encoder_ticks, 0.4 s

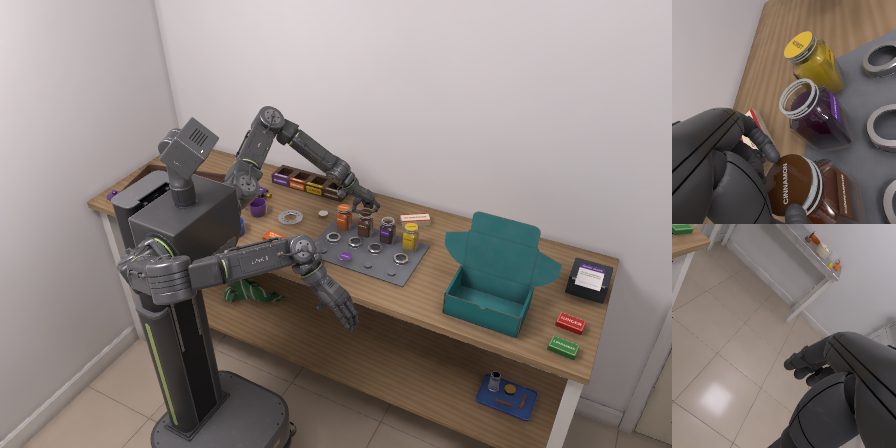R joints 124 26 -112 95 85 -67 71, 575 -65 311, 0 0 -100, 100 0 0, 81, tips 13 -10 103, 18 89 104, 3 90 105, -11 90 102, -24 88 86. L joints 48 119 -84 108 69 -22 44, 300 615 101, 0 0 -100, -85 -52 0, 25, tips 13 -14 90, 13 -66 92, 5 -38 54, -9 -35 48, -18 -35 44. Torso joints 752. Base. Camera 1113 -963 1348, -41 69 -59, 87 50 -2
3459,2347,771,3134,3012,1287,2854,81,13,-10,103,18,89,104,3,90,105,-11,90,102,-24,88,86,2599,3397,1089,3279,2835,1797,2551,25,13,-14,90,13,-66,92,5,-38,54,-9,-35,48,-18,-35,44,752,0,0,2048

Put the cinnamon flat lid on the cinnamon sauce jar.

3459,2346,771,3134,3012,1287,2854,81,13,-10,103,18,89,104,3,90,105,-11,90,102,-24,88,86,2601,3390,1082,3274,2822,1801,2560,26,13,-13,90,13,-67,92,5,-37,55,-8,-35,48,-18,-35,43,752,0,0,2048
